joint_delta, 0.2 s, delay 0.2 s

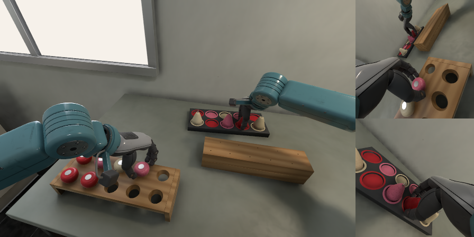R joints 86 62 -76 97 49 -74 67, 603 -400 36, 0 0 -100, 88 -47 0, 33, tips 15 19 125, 21 67 125, 4 68 126. L joints 84 26 -71 113 61 -73 29, 478 -8 68, 0 0 -100, -59 81 0, 40, tips 16 -19 124, 24 -74 125, 6 -74 126. Torso joints 215. Base. Head -16 38. Camera 190 -24 441, 76 -22 -61, -28 -96 0

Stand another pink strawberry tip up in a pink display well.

R503501502501504496497506t500497500i500503500m500504500 L498501499500501503494492t499500500i500508500m500509500 B500500500 E499499
